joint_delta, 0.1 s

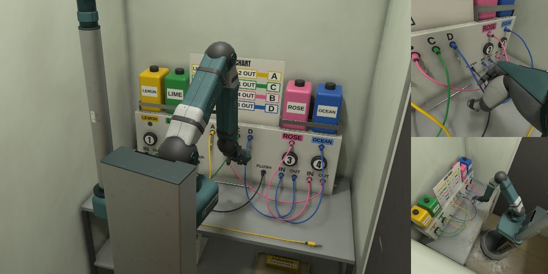R joints 3 41 132 -37 59, 551 11 213, 35 50 -79, 68 -72 -15, 27, tips 15 18 124, 15 76 125, 6 43 74. Torso joints 820. Base. Camera -816 -519 1072, 80 39 -45, 45 -89 1

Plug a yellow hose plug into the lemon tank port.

R434547528416477499t500500500i500500500m500500499 B500500500
